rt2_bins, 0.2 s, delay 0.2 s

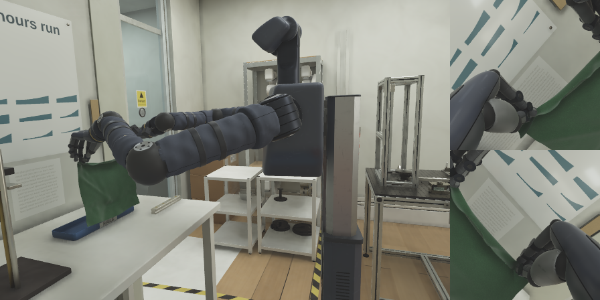R 690 -16 257, 50 -9 -86, 87 13 48, 0, tips 14 39 125, 18 51 125, 4 47 126, -13 47 121, -27 49 109. L 723 150 267, 49 -9 -87, -77 42 -48, 0, tips 13 -46 123, 23 -44 124, 5 -48 127, -13 -47 122, -27 -49 109. Base. Camera 1 976 421, 26 -95 -14, -97 -26 -4

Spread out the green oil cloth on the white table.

0 118 130 112 128 133 128 255 128 128 128 128 128 128 128 128 128 128 128 128 128 128 128 115 130 111 129 133 128 255 128 128 128 128 128 128 128 128 128 128 128 128 128 128 128 128 128 128
